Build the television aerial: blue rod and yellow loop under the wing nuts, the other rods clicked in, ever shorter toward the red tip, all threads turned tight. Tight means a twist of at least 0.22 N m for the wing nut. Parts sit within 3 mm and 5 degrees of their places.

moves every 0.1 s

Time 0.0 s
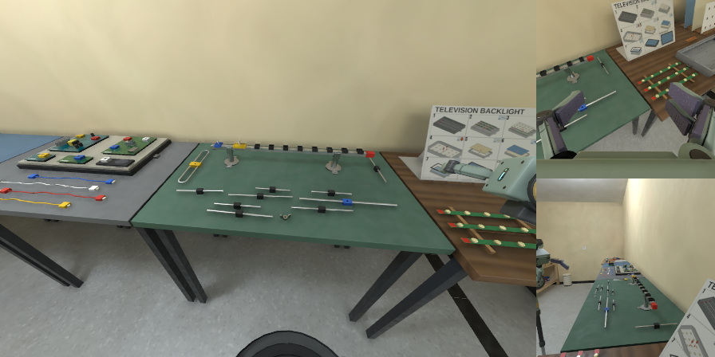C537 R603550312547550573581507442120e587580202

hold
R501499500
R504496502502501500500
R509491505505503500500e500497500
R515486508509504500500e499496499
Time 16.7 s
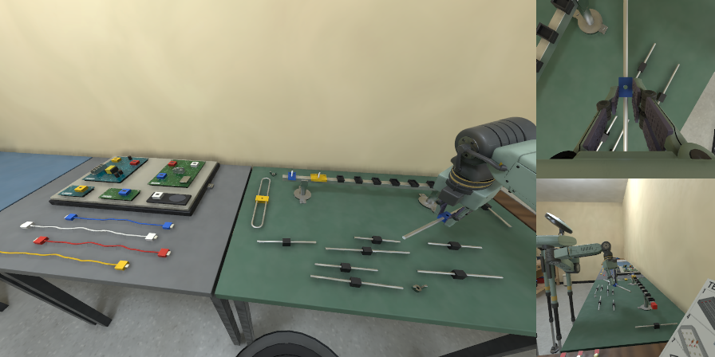C537 R621590329536592515539499408021e590547232

R450490522500483501500e506511513
R452491522500484500500e505508516
R451491522500484500500e502500518
R450492522500484501500
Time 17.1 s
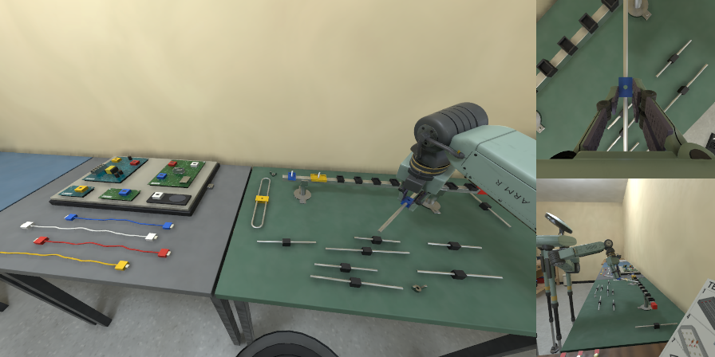C537 R597586340531592524563499422021e591550238

R451492522500484501500
R451493522500483500500
R451493522500483500500
R451494522500484501500
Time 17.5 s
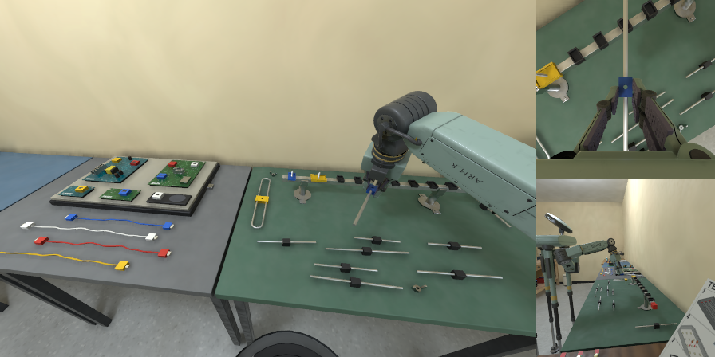C537 R575583349524592531580499441021e591547248

R452495522500484501500
R451496522500484500500
R451496522501484500500
R451497521501484501500
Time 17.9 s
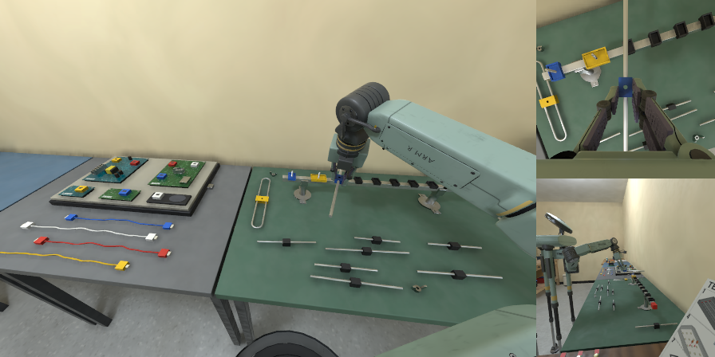C537 R557581358517592534591499459021e588545261

R450498522500484501500e493509539
R450500522500484500500e492516544
R452502522500486500500e489511540
R457506519501489500500
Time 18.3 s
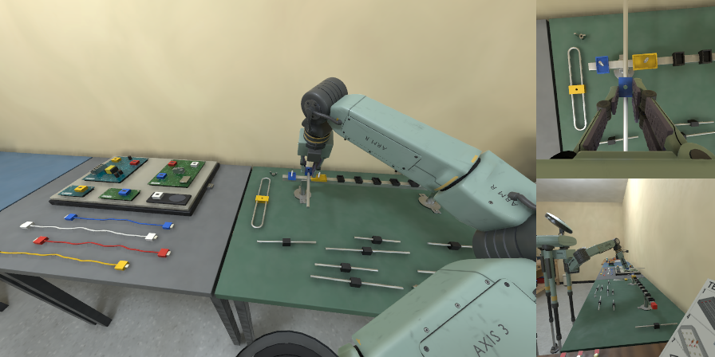C537 R532580368507592537599499484021e584549279

R468513514501493500500
R481513508
R493507503500499501500
hold
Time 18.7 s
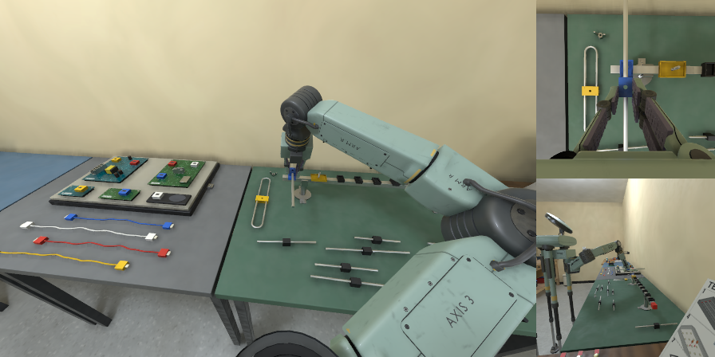C537 R523585372504592538600499490021e581550285

hold
hold
hold
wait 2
R502501510
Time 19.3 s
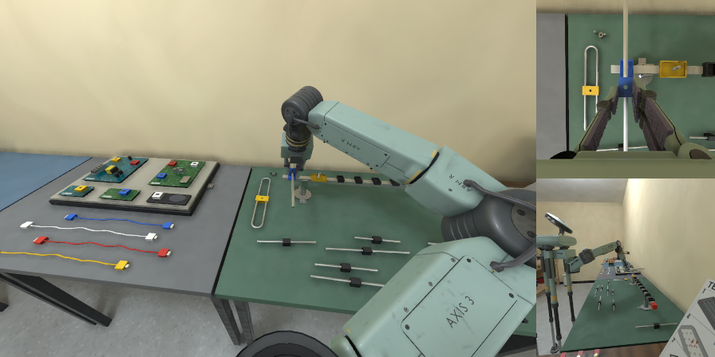C537 R523585373504592538600500491021e581550285

R503502520
R503505523500501500500
R503507520
R502506512
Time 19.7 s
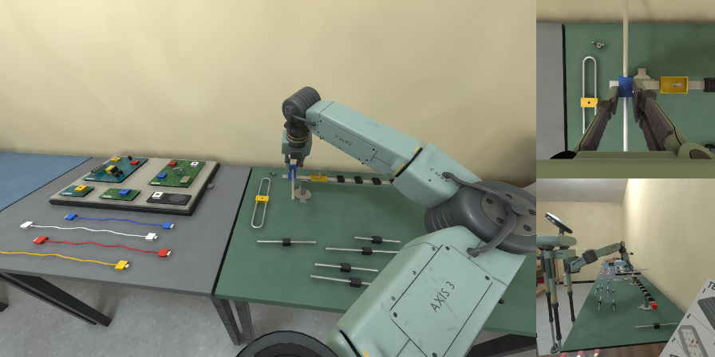C537 R524587382504592538599500490021e578551291

R501505505
R500505500
R500507499
R500509500
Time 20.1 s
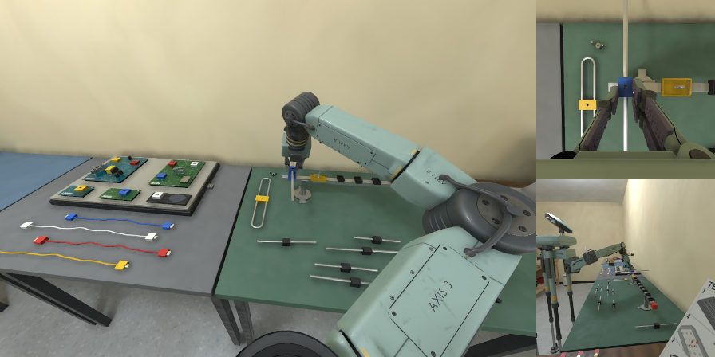C537 R524589382504592538599500490021e578552291

R500511500
R500510500
R500508500
R500506500
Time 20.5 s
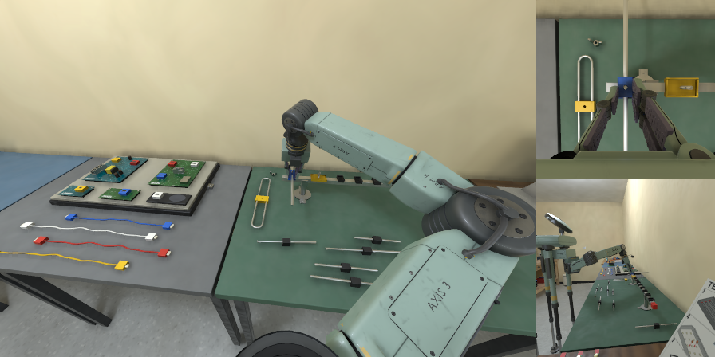C537 R524594382504592538599500490021e579554291

R500505500
hold
hold
R500501500500500500510
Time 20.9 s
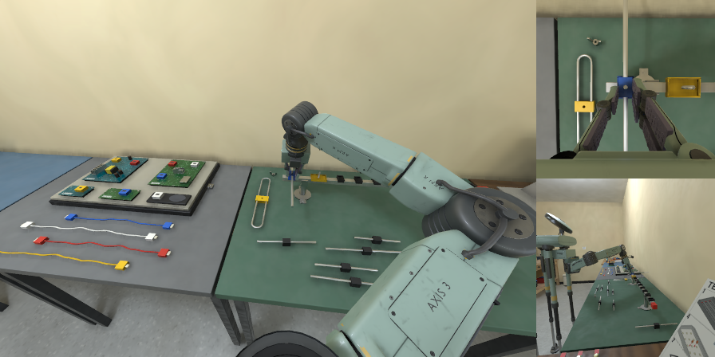C537 R524595382504592538599500490021e579555291

hold
hold
hold
R500499500
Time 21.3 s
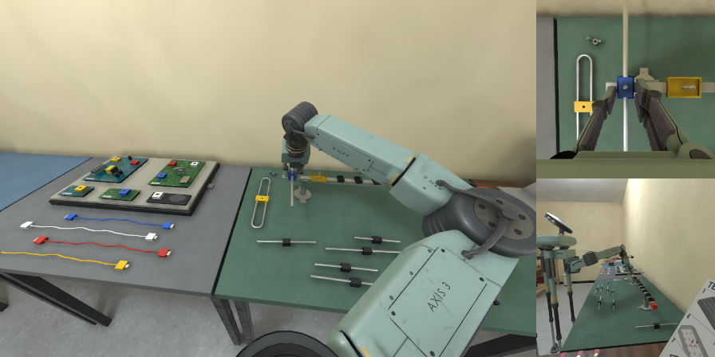C537 R524595382504592538599500490031e579555291

R495490498
R488483495500500500540
R474486490500500500540
R460494485500500500540
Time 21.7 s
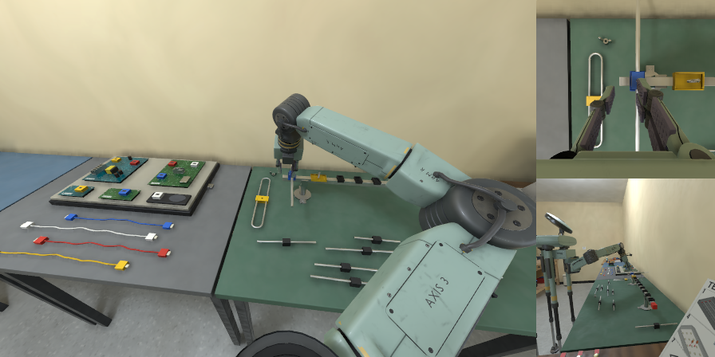C537 R516590379504592539599500490039e577551292

R456504484500500500537
R456512483501500500500
R462522485e489503516
R469529488
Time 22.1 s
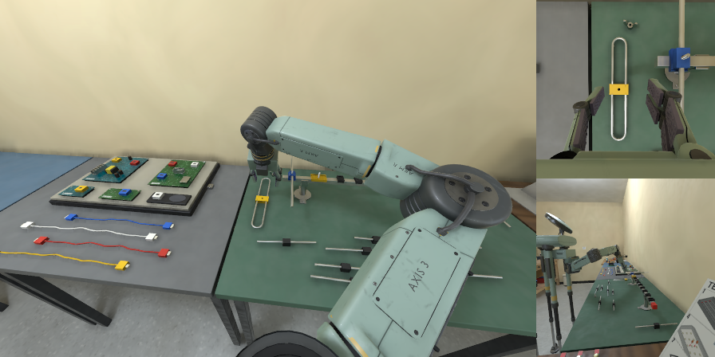C537 R498597372505592540599500489072e572550298

R480532493
R492528497
R498517499
R500505500500500500500
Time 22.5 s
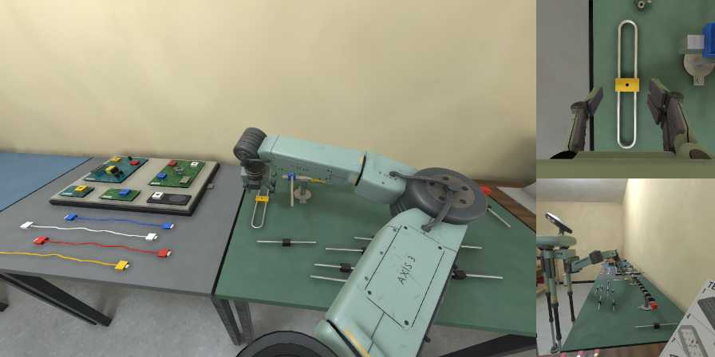C537 R495607371505592539599500489072e570554302

hold
hold
hold
R502513502500500500489
R503526504
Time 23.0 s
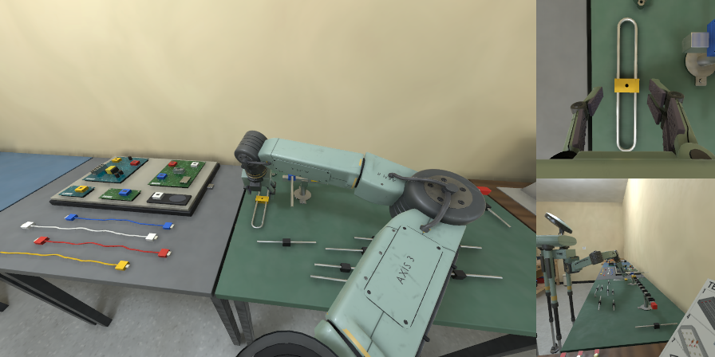C537 R495608371505592540599500489072e571554302

R503528503
R501522501
R500512500500501500500
R500504500
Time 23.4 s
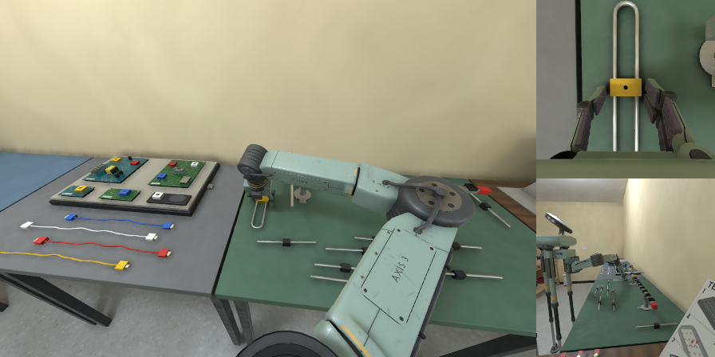C537 R496618372505592539599500489061e571559303

hold
hold
R500499500500500500460
R500499500500500500460
R500500500500500500460
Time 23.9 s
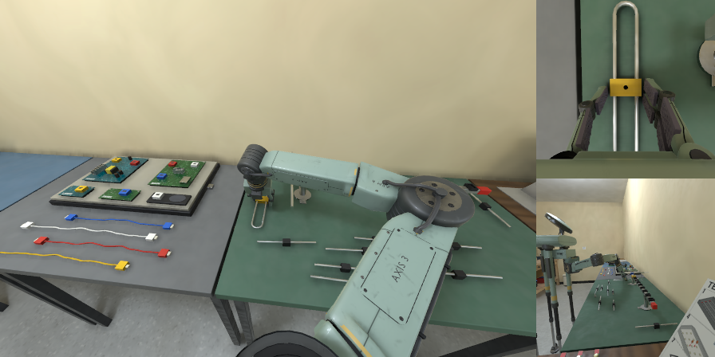C537 R496618372505592539599499488057e571559303

R500500500500500500460
R500500500500500500490
R500500500500500500490
R500500500500500500490
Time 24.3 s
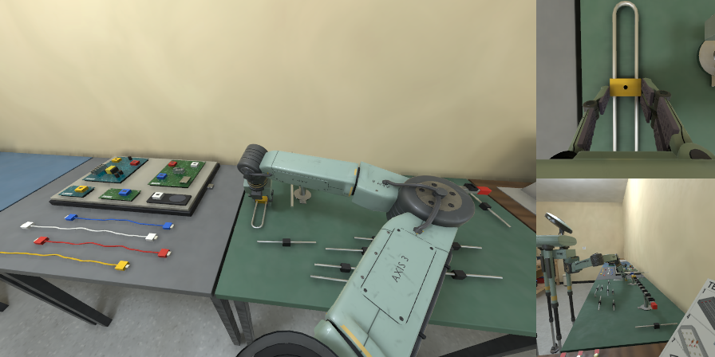C537 R496618372505592539599499488049e571559303

hold
R500498500
R500487500
R502474500
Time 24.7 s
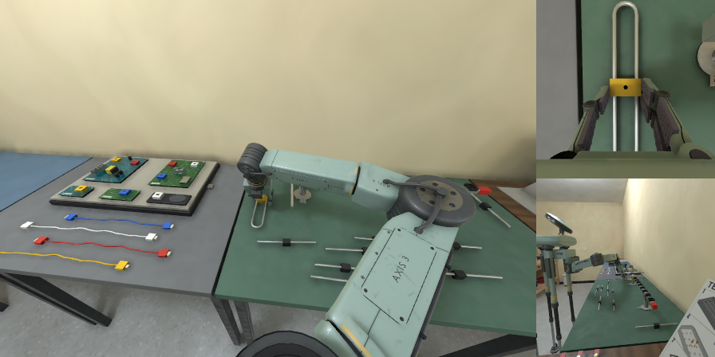C537 R496616372505592539599500488049e571558303

R508462500
R514457501
R522457500500499500500
R529460500
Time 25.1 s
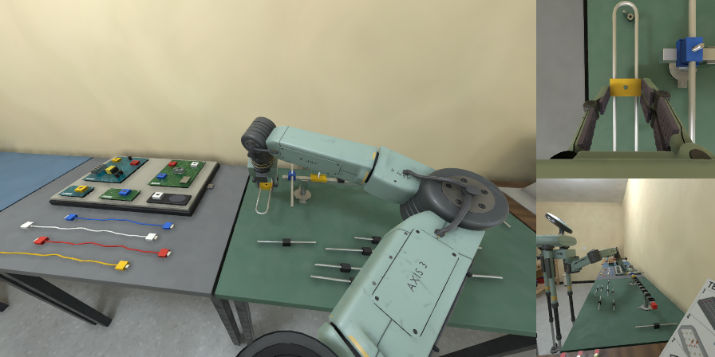C537 R502598372505592539599500489049e573551297

R536465500
R538470500
R541474499500500500500e514501478
R544477500
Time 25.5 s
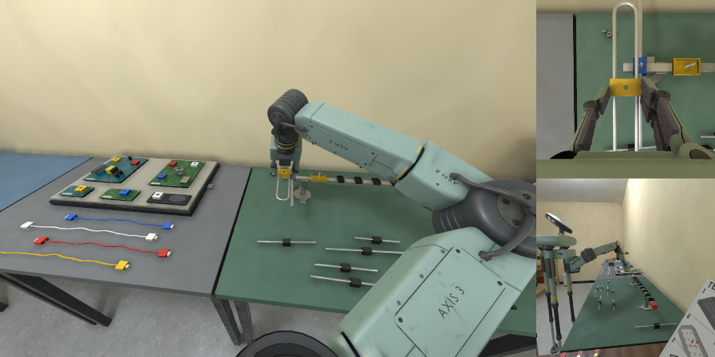C537 R518584372504592540599500490049e579549287

R547482500
R547487500
R548495499500499500500
R545504499
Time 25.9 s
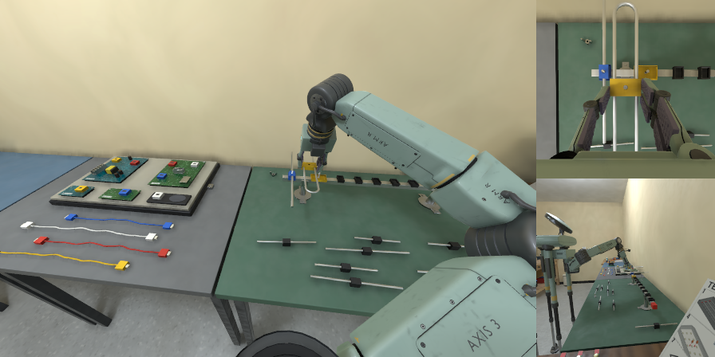C537 R539579372504592539600500490049e585551277

R533514500
R517520500
R506514500
R501505500
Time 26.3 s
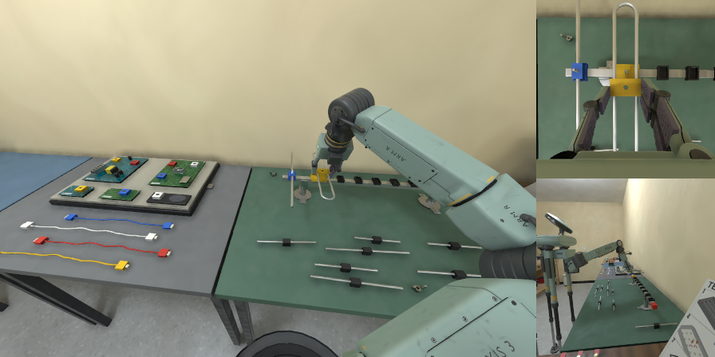C537 R548585372503592539600500491049e589556273

hold
hold
hold
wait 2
R501501508
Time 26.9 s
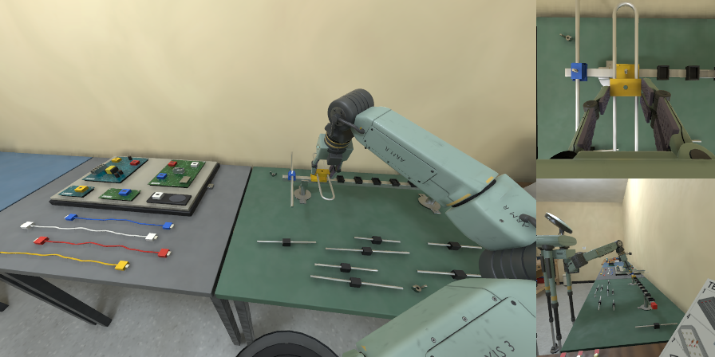C537 R548585372504592539600500491049e589556273

R502502516500501500500
R502505519
R502506518
R501506511
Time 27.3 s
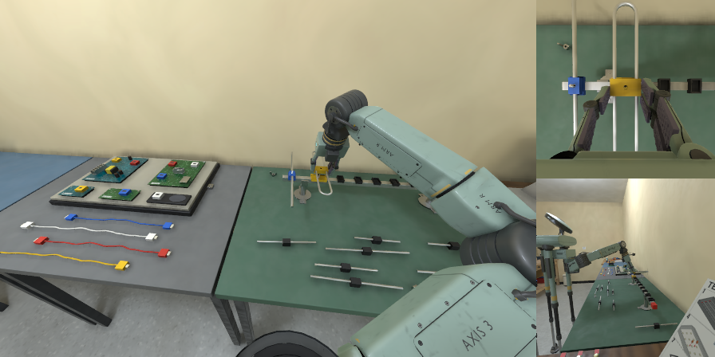C537 R549587380504592539599500490049e587557278

R500505503
R500505500
R500507500
R500510500
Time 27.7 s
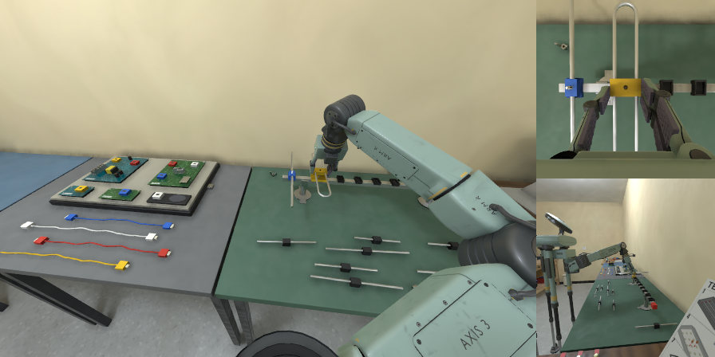C537 R549590380504592539599500490049e587558279

R500511500
R500510500
R500509500
R500506500
